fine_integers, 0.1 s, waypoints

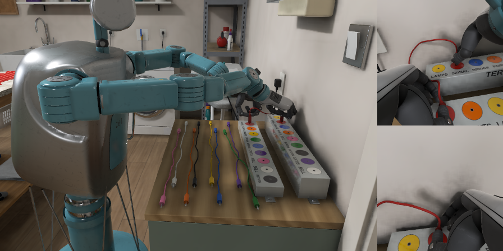R 724 154 84, 29 53 -80, 87 -49 -1, 1, tips 18 35 106, 18 58 108, 7 43 74. L 615 202 57, 13 -51 -85, -97 -25 0, 2, tips 18 -33 106, 19 -56 108, 6 -44 74. Base. Camera 445 -842 436, -7 93 -37, 100 7 0
72353,15353,8407,-23336,-13671,-7702,85,1756,3466,10614,1839,5763,10780,665,4339,7392,61482,20247,5701,21590,-16761,6193,174,1788,-3323,10626,1859,-5627,10790,584,-4367,7398,0,0,0

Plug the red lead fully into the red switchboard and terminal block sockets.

72448,15410,8265,-23297,-13646,-7757,0,2054,5624,9120,2332,3686,9216,663,4299,7148,61493,20031,5450,21527,-16709,6260,24,1789,-3808,10470,1856,-5323,10636,579,-4377,7302,-1,0,0
